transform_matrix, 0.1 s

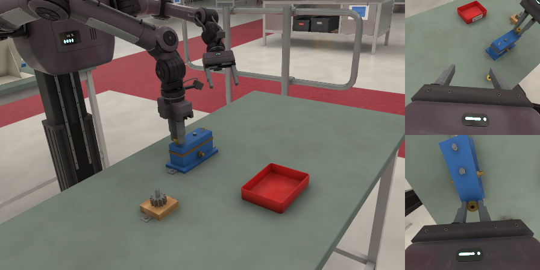R 477 76 100, 0 0 -100, 100 -8 0, 25. L 395 379 178, 59 -40 -71, -56 -83 0, 82. Base. Camera 1230 -542 552, -66 63 -42, 71 70 -6
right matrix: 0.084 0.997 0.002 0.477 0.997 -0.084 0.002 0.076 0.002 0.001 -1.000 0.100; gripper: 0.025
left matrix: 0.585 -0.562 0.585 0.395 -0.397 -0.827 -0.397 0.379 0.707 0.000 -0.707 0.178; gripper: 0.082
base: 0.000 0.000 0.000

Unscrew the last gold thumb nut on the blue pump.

right matrix: -0.377 0.926 0.000 0.477 0.926 0.377 0.001 0.075 0.001 0.000 -1.000 0.099; gripper: 0.000
